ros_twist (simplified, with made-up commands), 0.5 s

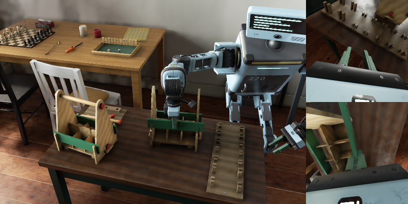R 571 -561 166, 0 6 -100, 99 -10 0, 9. L 628 -103 70, 10 -79 -61, -99 -12 0, 36. Base. Camera 1630 -624 1010, -83 -3 -56, -2 100 -2

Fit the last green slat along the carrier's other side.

right_twist: {linear: {x: -0.027, y: -0.013, z: -0.035}, angular: {x: 0.04, y: -0.01, z: -0.08}}
right_gripper: {position: 0.000}
left_twist: {linear: {x: 0.000, y: 0.000, z: 0.000}, angular: {x: 0.00, y: 0.00, z: 0.00}}
left_gripper: {position: 0.036}
cmd_vel: {linear: {x: 0.000, y: 0.000}, angular: {z: 0.000}}
